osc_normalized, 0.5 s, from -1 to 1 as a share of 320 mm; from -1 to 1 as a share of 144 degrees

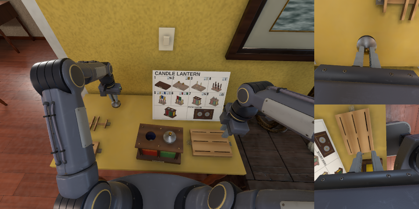R 319 -255 1029, 0 0 -100, -100 7 0, 22. L 571 286 904, 0 0 -100, 7 100 0, 13. Base. Camera 49 4 1528, 62 3 -78, 5 -100 0

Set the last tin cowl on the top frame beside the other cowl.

[0.000, -0.001, 0.000, 0.000, 0.000, 0.000, 0.59, -0.257, -0.249, 0.324, 0.000, 0.000, 0.000, 1.00, 0.000, 0.000, 0.000]
